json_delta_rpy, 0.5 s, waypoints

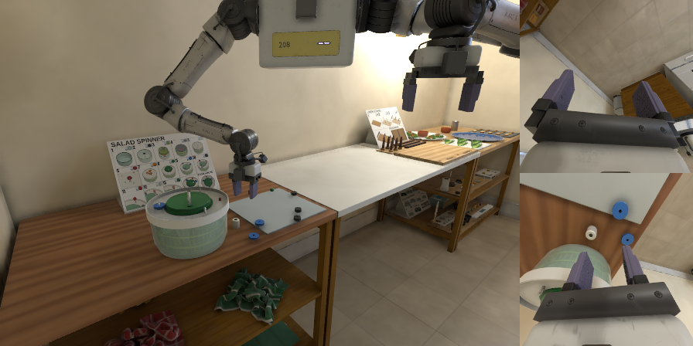R 222 -176 139, 0 -1 -100, 26 97 -1, 48. L 445 270 445, 0 0 -100, 0 100 0, 94. Base. Camera 1057 28 498, -93 -17 -32, -18 98 -1

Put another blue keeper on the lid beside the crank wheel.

{"right": {"position": {"x": -24.4, "y": 42.0, "z": -83.1}, "rotation": {"roll": 0.6, "pitch": 0.0, "yaw": 7.3}}, "left": {"position": {"x": 0.0, "y": 0.0, "z": 0.1}}, "base": {"forward": 0.1, "left": -0.1, "turn_left": 0.0}}
